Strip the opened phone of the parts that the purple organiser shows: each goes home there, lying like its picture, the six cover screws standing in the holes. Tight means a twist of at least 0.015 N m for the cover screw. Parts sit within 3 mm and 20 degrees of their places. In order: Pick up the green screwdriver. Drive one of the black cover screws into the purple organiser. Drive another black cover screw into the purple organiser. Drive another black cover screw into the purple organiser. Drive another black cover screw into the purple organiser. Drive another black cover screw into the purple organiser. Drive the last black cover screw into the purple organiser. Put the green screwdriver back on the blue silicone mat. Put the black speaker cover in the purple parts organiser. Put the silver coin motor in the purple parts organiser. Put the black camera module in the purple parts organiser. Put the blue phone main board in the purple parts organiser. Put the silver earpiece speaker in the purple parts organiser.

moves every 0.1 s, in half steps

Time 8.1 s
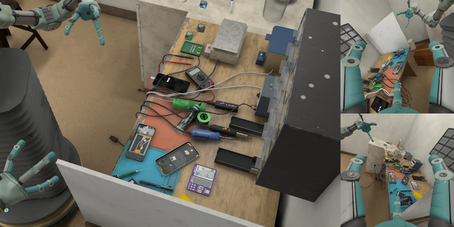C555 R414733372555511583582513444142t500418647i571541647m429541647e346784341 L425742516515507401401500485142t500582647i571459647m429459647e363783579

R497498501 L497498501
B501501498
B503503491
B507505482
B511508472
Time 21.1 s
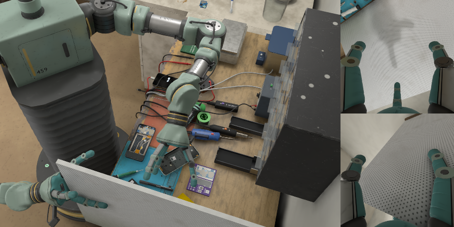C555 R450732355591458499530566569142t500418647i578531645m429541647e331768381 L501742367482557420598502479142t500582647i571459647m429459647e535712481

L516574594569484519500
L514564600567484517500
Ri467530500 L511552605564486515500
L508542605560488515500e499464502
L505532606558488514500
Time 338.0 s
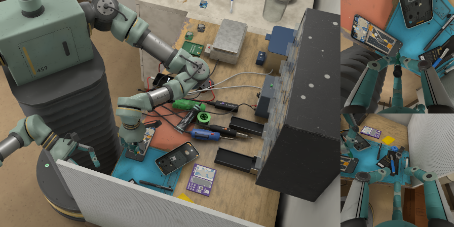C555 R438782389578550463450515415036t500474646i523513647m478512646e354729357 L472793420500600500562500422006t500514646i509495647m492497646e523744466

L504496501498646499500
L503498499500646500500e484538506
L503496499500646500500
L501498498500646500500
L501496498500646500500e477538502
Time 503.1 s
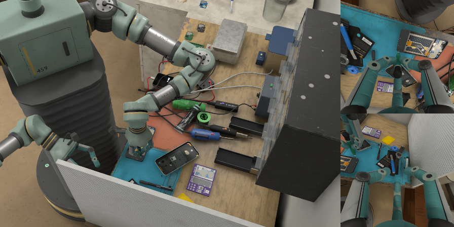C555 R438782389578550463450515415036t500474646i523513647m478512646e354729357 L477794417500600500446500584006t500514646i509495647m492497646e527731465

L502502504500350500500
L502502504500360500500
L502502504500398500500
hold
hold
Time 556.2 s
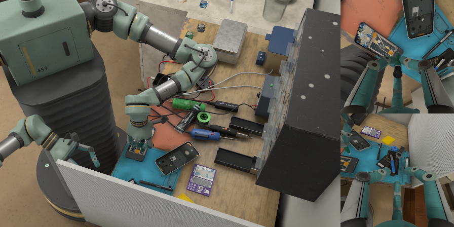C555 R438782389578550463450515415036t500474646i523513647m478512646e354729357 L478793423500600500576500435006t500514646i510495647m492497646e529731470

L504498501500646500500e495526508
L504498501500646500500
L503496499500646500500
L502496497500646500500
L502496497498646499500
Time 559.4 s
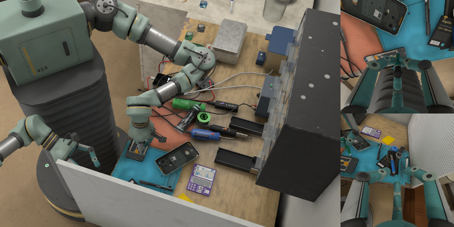C555 R438782389578550463450515415036t500474646i523513647m478512646e354729357 L479794422500600500497500400006t500514646i510495646m492497646e528736472

L493502503500352500500
L492502502500352500500
L492502502500354500500
L493502500500354500500
L494502498500354500500e499490490
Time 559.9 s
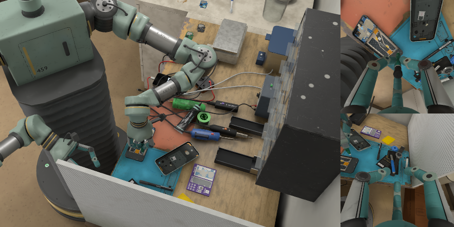C555 R438782389578550463450515415036t500474646i523513647m478512646e354729357 L478794422500600500591500458006t500514646i510495646m492497646e529731470

L495502497500352500500
L495502497500352500500
L497502498500352500500
L498502496500352500500
L499502497500352500500
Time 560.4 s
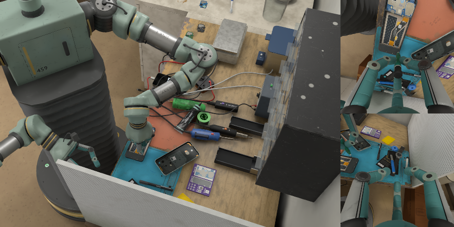C555 R438782389578550463450515415036t500474646i523513647m478512646e354729357 L477794421500600500580500559006t500514646i510495646m492497646e529727467

L501502496500352500500e502488494
L502502497500352500500
L503502499500354500500
L504502501500354500500
L504502501498354499500
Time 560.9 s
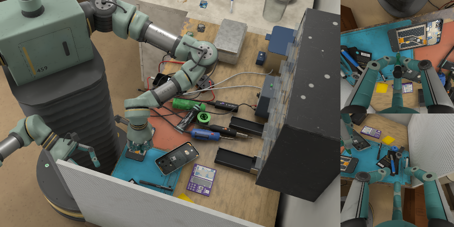C555 R438782389578550463450515415036t500474646i523513647m478512646e354729357 L478794420500600500487500599006t500514646i510495646m492497646e529723466

L504502501498352499500
L505502503500352500500e501488498
L504502505500358500500
L504496505500394500500
L499492504
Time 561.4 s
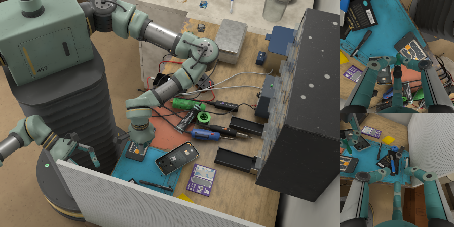C555 R438782389578550463450515415036t500474646i523513647m478512646e354729357 L479794420500600500412500548006t500514646i510495646m492497646e530719466

L498490503
L498492503500496500500t500471481i474521477m523520479
Lt500474484i479518482m518518484
hold
hold
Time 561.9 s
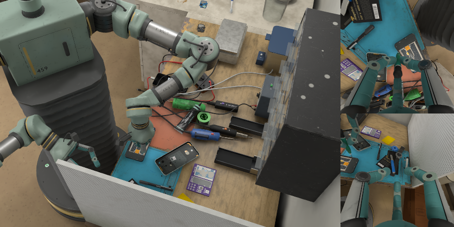C555 R438782389578550463450515415036t500474646i523513647m478512646e354729357 L479793421500600500406500533007t500514646i510495647m492497646e530718466

L496496499500546500500t500472482
L496496499500594500500e497518501
L494496498500634500500
L493496500500644500500t500470480i475520478m522520480
L493498500500646500500t500467477i472522474m526521476
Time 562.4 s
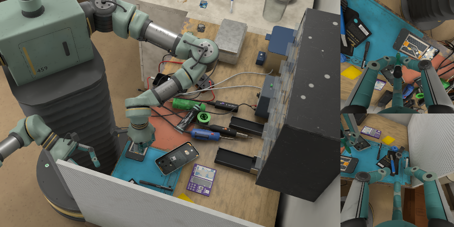C555 R438782389578550463450515415036t500474646i523513647m478512646e354729357 L479793420500600500443500582006t500514646i510495647m492497646e530721466

L492496502500646500500t500466475i469523470m529523471
L494498506500646500500t500467476m529523472
L494496506500646500500e497526505
L496498507500646500500
L496498507500646500500
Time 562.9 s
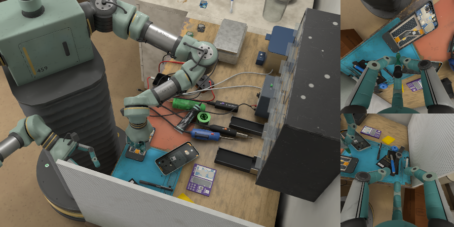C555 R438782389578550463450515415036t500474646i523513647m478512646e354729357 L477793421500600500544500590006t500514646i510495646m492497646e529725467

L497498508500646500500
L497498508500646500500
L500498507500646500500e496524509
L500498507500646500500
L503496507501646498500
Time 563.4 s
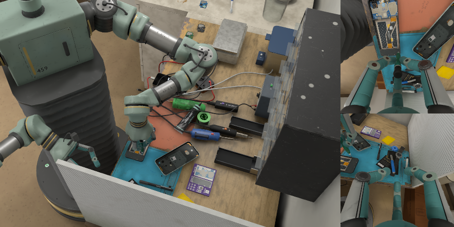C555 R438782389578550463450515415036t500474646i523513647m478512646e354729357 L477793422500600500600500504006t500514646i510495646m492497646e529729469

L503498507501646498500
L502498504500646500500e496526509
L503498502500646500500
L504498501500646500500
L504496501500646500500
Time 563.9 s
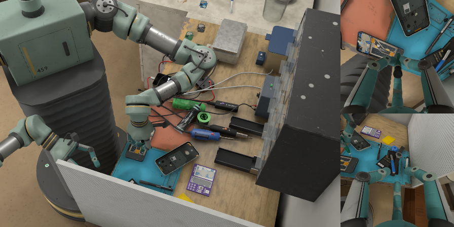C555 R438782389578550463450515415036t500474646i523513647m478512646e354729357 L478793423500600500561500421006t500514646i510495646m492497646e529734471

L504498501500646500500e493526507
L503498499500646500500
L502498497500646500500
L501496496500646500500e489530502
L501496496500646500500
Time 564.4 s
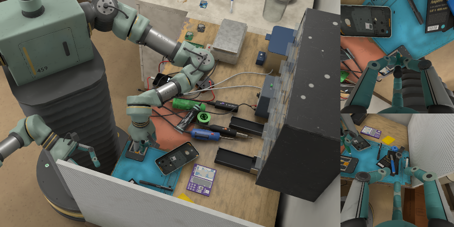C555 R438782389578550463450515415036t500474646i523513647m478512646e354729357 L479793422500600500450500413006t500514646i510495646m492497646e527739472

L501498496500638500500
L499500497500598500500
L498502499500552500500
L499502502
L499500502t500471481i475521478m523520479
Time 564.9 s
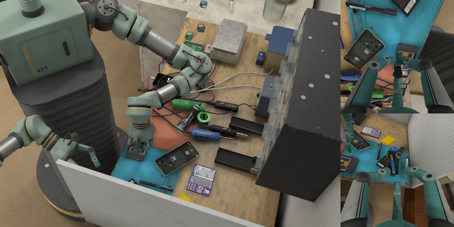C555 R438782389578550463450515415036t500474646i523513647m478512646e354729357 L480794421500600500408500461006t500514646i510495646m492497646e526743473

Lt500474484i479519482m519518484
hold
hold
Lt500471482m519518483
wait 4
L498498503
L498500503
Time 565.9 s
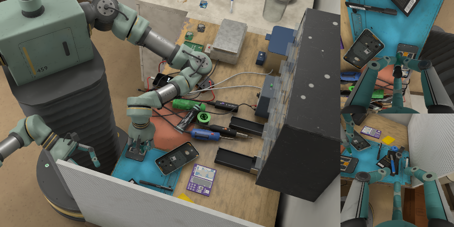C555 R438782389578550463450515415036t500474646i523513647m478512646e354729358 L480794421500600500408500461007t500514646i510495647m492497646e526743473

L498502503
L496506502500492500500
L498504503500452500500
L497504505500408500500i477519480m521519481
L498502506500372500500t500469479i474521476m524520477e507484497
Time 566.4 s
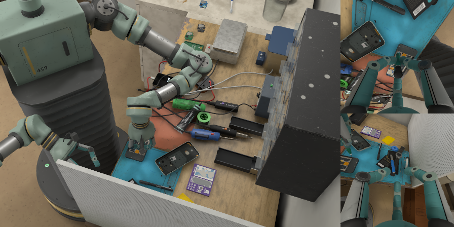C555 R438782389578550463450515415036t500474646i523513647m478512646e354729357 L479794422500600500424500435006t500514646i510495647m492497646e526742473

L496502507500358500500t500467477i471522473m527522474
L496502507500352500500t500467476i469523471m529522472
L496502507500352500500
L494502506500352500500e504482493
L493502503500352500500e503486492
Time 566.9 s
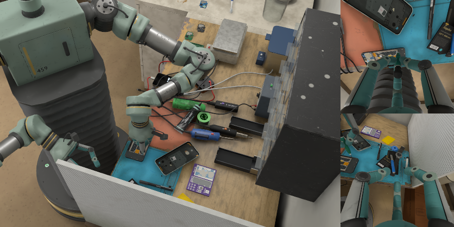C555 R438782389578550463450515415036t500474646i523513647m478512646e354729357 L479794422500600500509500400006t500514646i510495646m492497646e528737472

L492502502500352500500
L493502500500352500500
L493502500500354500500
L494502498500354500500
L494502498500354500500e500486488
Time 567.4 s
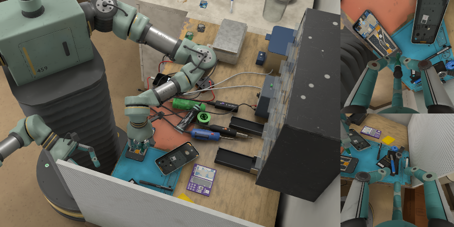C555 R438782389578550463450515415036t500474646i523513647m478512646e354729357 L478794422500600500595500470006t500514646i510495646m492497646e529732470

L495502497500352500500
L498502496500352500500
L498502496500352500500
L499502497500352500500
L499502497500352500500e500488493
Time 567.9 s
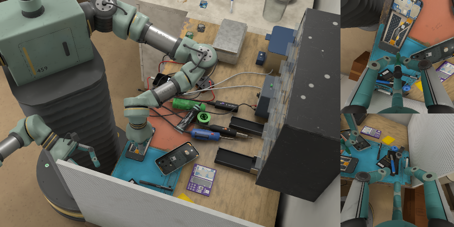C555 R438782389578550463450515415036t500474646i523513647m478512646e354729357 L477794421500600500579500561006t500514646i510495646m492497646e529728468

L502502497500352500500
L502502497500354500500
L504500498498354499500
L504500501498352499500
L504500501500352500500e503488499
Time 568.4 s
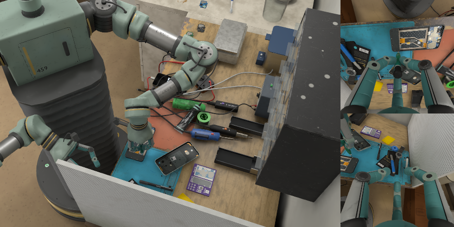C555 R438782389578550463450515415036t500474646i523513647m478512646e354729357 L478794420500600500474500597006t500514646i510495646m492497646e529724466

L505500503500352500500
L505500503500352500500
L504500505498360499500
L502500504498400499500
L501498503
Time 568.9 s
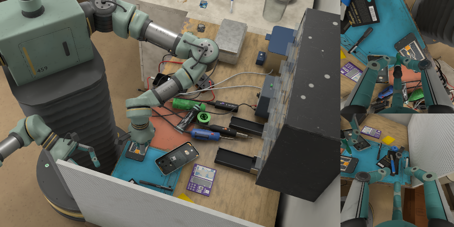C555 R438782389578550463450515415036t500474646i523513647m478512646e354729357 L479794421500600500407500536006t500514646i510495646m492497646e530720466

L499498502500482500500
L499498502
Lt500471481i475520478m522520479
Lt500474485i479519483m518518484
hold
Lt500474484
Lt500468478i475520478m522520480
Lt500470481i479518482m519518484
Lt500472482
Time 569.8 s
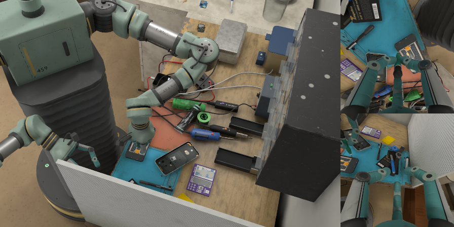C555 R438782389578550463450515415036t500474646i523513647m478512646e354729357 L479794421500600500405500533006t500514646i510496647m492497646e530720466

Li477519480m521519482
Lt500468478i473521476m524521477
Li474521477m524520478
L499498502t500473483i479519482m519518483
L499496502t500474484
Lt500472482i477519480m521519481
L499494502t500471481i479518482m519518483
hold
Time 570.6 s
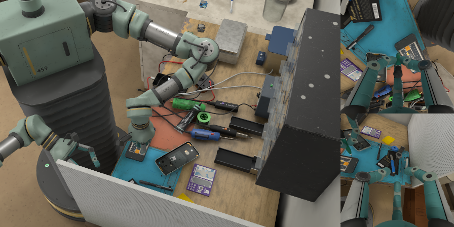C555 R438782389578550463450515415036t500474646i523513647m478512646e354729357 L479794421500600500405500533007t500514646i510495647m492497646e530720466

L497494501t500472482
L497494501
L497492501
L499492502
L499492502
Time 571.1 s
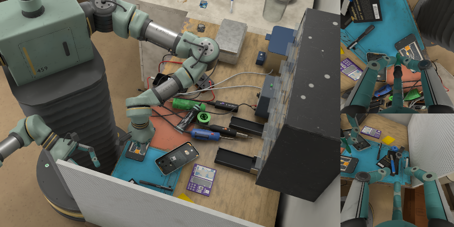C555 R438782389578550463450515415036t500474646i523513647m478512646e354729357 L479793421500600500405500533007t500514646i510495647m492497646e530719466

L499492502
L499492502
hold
hold
hold
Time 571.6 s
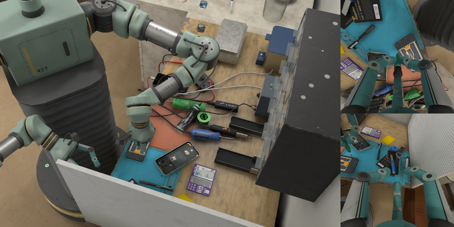C555 R438782389578550463450515415036t500474646i523513647m478512646e354729357 L479792421500600500405500533007t500514646i510495647m492497646e530719466

hold
hold
hold
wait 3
L501474498500548500500
L510454492500594500500e503496507
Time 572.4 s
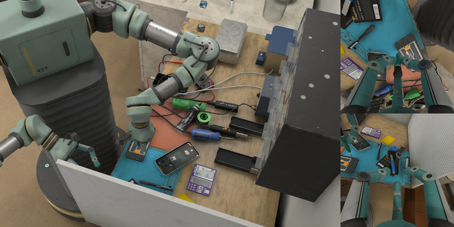C555 R438782389578550463450515415036t500474646i523513647m478512646e354729357 L479792421500600500407500537007t500514646i510495647m492497646e530718466

L532452476500628500500e504526519
L556472465500628500500t500469478i475520478m523520479e498562525
L576490456500624500500t500466476i472522474m526521475e496564524
L585498453500622500500t500465474i469523470m529522471e495550516
L586498451501624498500t500467476e496532507
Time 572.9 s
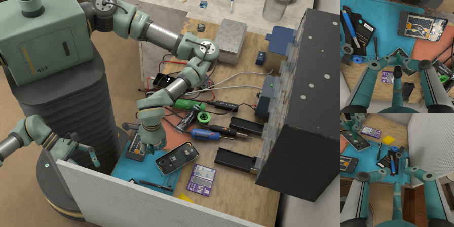C555 R438782389578550463450515415036t500474646i523513647m478512646e354729357 L489786414500600500463500593006t500514646i510495647m492497646e531726471

L585498450501626498500e492530497
L585496450498628499500
L586496451498628499500
L587498454498628499500
L587498454499628497500
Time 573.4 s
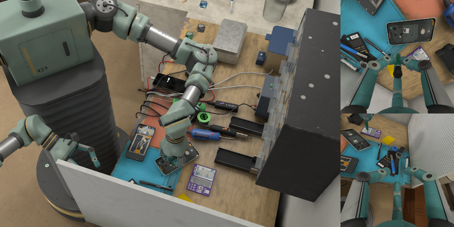C555 R438782389578550463450515415036t500474646i523513647m478512646e354729357 L510786402500600500559500580006t500514646i510495647m492497646e529732470

L587498454501626498500
L582502458498622499500e475530462
L564522468500618500500e470542466
L544540481498604499500
L523540491499570497500
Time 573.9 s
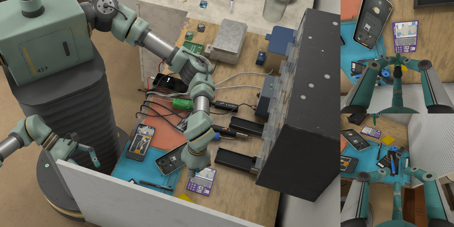C555 R438782389578550463450515415036t500474646i523513647m478512646e354729358 L526789394499600501600501506006t500514646i510495647m492497646e524738464

L507526497
L498512499t500467477i470523471m528522473
L497506501t500472482i476520479m522519481
L497502501t500474484i479519482m519518484
hold
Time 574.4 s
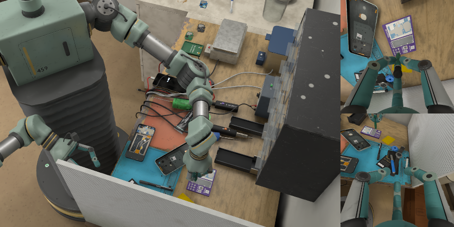C555 R438782389578550463450515415036t500474646i523513647m478512646e354729358 L527794393500600500600500491006t500514646i510495647m492497646e522741463

Lt500472482m519518483
hold
hold
hold
hold
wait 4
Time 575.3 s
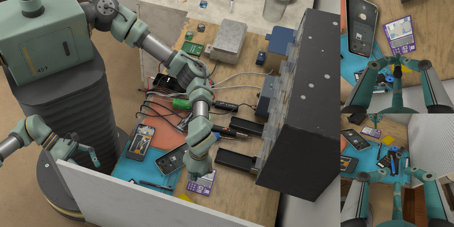C555 R438782389578550463450515415036t500474646i523513647m478512646e354729358 L527794393500600500600500491007t500514646i510495647m492497646e522742463

L498498503
L499500504
L499502504
L499504502
L499506502
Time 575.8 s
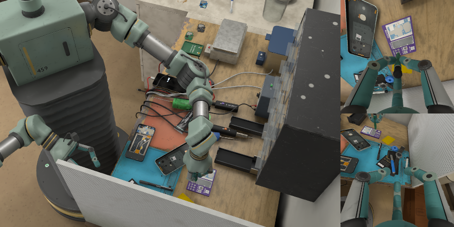C555 R438782389578550463450515415036t500474646i523513647m478512646e354729358 L527795393501600500600499491007t500514646i510495647m492497646e522742464

L497506501
L498506503
hold
L498502503
Lt500471481i477520480m522519481
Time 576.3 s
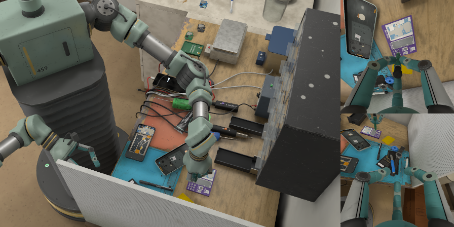C555 R438782389578550463450515415036t500474646i523513647m478512646e354729358 L527796393501600500600499491006t500514646i510495647m492497646e522743464

Lt500469479i473521476m525520477
Lt500467477i470523472m528522473
Lt500467476i469523470m529522471
L499500502
hold
L499498502
L500496500
hold
L502496501t500468478i471522473m527521474
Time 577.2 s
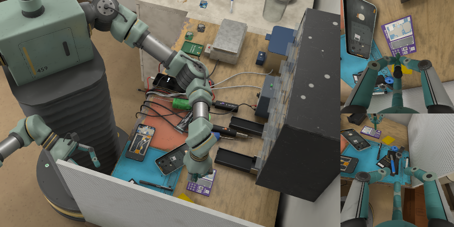C555 R438782389578550463450515415036t500474646i523513647m478512646e354729357 L527796393500600500600500491006t500514646i510495647m492497646e522743463

L502496501t500473483i477520481m521519482
L502494501t500474484i479519482m519518483
L502494501
L503494499t500472483
L503490499
